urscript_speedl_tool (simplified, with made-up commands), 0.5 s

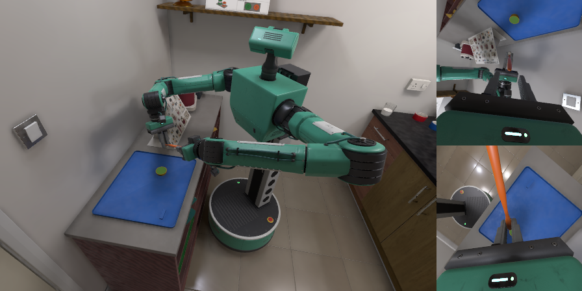R -205 623 753, 21 95 -25, -77 0 -64, 11. L -95 515 616, -55 50 67, -78 0 -63, 42. Base. Camera 900, 4 63 77, 100 -7 0

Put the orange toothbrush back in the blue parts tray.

right: speedl(in_tool([-0.002, 0.000, -0.001, 0.00, 0.00, 0.00]), a=5)
right: rq_move(254)
left: speedl(in_tool([0.005, 0.000, 0.030, 0.02, 0.02, 0.00]), a=5)
left: rq_move(157)
set_base([0.000, 0.000, 0.000])
